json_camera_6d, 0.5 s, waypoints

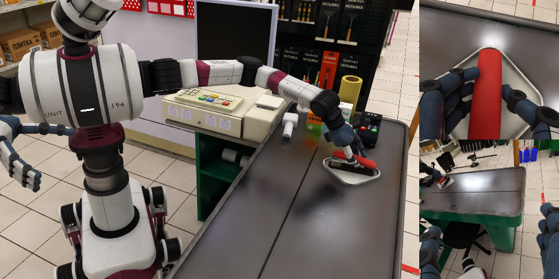R -342 31 739, 90 40 17, -17 68 -71, 126, tips 0 -75 145, 23 74 147, 0 74 147, -23 74 147. L 497 68 1163, 55 78 29, -33 52 -79, 30, tips 0 22 144, 23 -21 146, 0 -25 147, -23 -18 144. Camera 742, 0 -84 -55
{"right": {"position": [-0.342, 0.031, 0.739], "rotation": [0.406, -0.613, -0.677, -0.166, 0.679, -0.715], "gripper": 0.126, "thumb": [0.000, -0.075, 0.145], "index": [0.023, 0.074, 0.147], "middle": [0.000, 0.074, 0.147], "ring": [-0.023, 0.074, 0.147]}, "left": {"position": [0.497, 0.068, 1.163], "rotation": [0.764, -0.339, -0.549, -0.333, 0.521, -0.786], "gripper": 0.030, "thumb": [0.000, 0.022, 0.144], "index": [0.023, -0.021, 0.146], "middle": [0.000, -0.025, 0.147], "ring": [-0.023, -0.018, 0.144]}}

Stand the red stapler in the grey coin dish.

{"right": {"position": [-0.342, 0.032, 0.739], "rotation": [0.406, -0.613, -0.677, -0.166, 0.679, -0.715], "gripper": 0.126, "thumb": [0.000, -0.075, 0.145], "index": [0.023, 0.074, 0.147], "middle": [0.000, 0.074, 0.147], "ring": [-0.023, 0.074, 0.147]}, "left": {"position": [0.496, 0.069, 1.163], "rotation": [0.765, -0.337, -0.548, -0.334, 0.521, -0.786], "gripper": 0.039, "thumb": [0.000, 0.027, 0.144], "index": [0.023, -0.026, 0.146], "middle": [0.000, -0.030, 0.147], "ring": [-0.023, -0.023, 0.145]}}
